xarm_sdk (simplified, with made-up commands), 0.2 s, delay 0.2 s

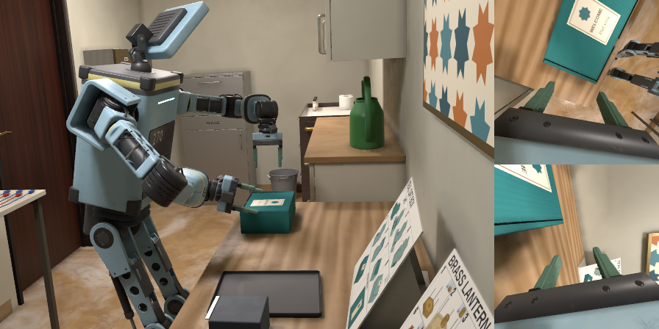R 437 -119 134, 95 11 -28, 28 4 96, 60. L 428 212 183, 0 -15 -99, -98 -19 3, 80. Base. Camera 725 -1728 612, -19 96 -21, 98 18 -6
right.set_servo_cartesian([437.1, -118.6, 134.2, 106.5, 0.6, 97.0])
right.set_gripper_position(466)
left.set_servo_cartesian([428.4, 212.0, 182.6, 178.2, -8.4, -78.8])
left.set_gripper_position(616)
base.move(0.0, 0.0, 0.0)

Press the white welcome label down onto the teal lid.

right.set_servo_cartesian([437.1, -118.5, 133.9, 106.5, 0.6, 97.0])
left.set_servo_cartesian([438.4, 271.9, 203.0, 176.7, -9.3, -74.4])
base.move(0.2, 0.0, 0.0)
